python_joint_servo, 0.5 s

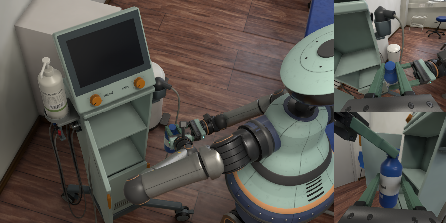R joints 41 -2 -102 36 24 46 -153, 411 184 847, 16 99 -4, 99 -16 -1, 53. L joints 34 63 -89 127 -29 -52 -86, 411 181 919, 83 -25 -51, -28 -96 1, 28. Torso joints 449. Camera -436 805 2414, 49 -35 -80, -51 -86 5
right.servo_j([0.722, -0.042, -1.772, 0.630, 0.418, 0.802, -2.666])
right.gripper.move(0.053)
left.servo_j([0.599, 1.092, -1.547, 2.208, -0.500, -0.904, -1.503])
left.gripper.move(0.028)
torso.move(0.449)

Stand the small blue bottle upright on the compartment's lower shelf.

right.servo_j([0.722, -0.043, -1.771, 0.628, 0.417, 0.808, -2.664])
right.gripper.move(0.080)
left.servo_j([0.598, 1.091, -1.548, 2.207, -0.501, -0.905, -1.504])
left.gripper.move(0.023)
